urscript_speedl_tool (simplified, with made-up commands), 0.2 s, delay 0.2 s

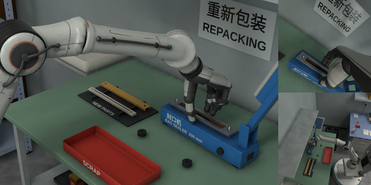R 193 705 1163, 1 100 0, 77 -1 64, 54, tips 21 28 177, 34 104 178, 9 104 178, -14 57 93, -30 55 85. Base. Camera 791, 0 48 88, 100 0 0

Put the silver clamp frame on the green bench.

speedl(in_tool([-0.001, -0.001, 0.002, 0.00, 0.00, 0.00]), a=5)
rq_move(164)
set_thumb([-0.002, 0.022, -0.001])
set_index([0.000, -0.018, -0.001])
set_middle([0.000, -0.026, 0.000])
set_ring([0.000, 0.000, 0.000])
set_little([0.000, 0.000, 0.000])
set_base([0.000, 0.000, 0.00])
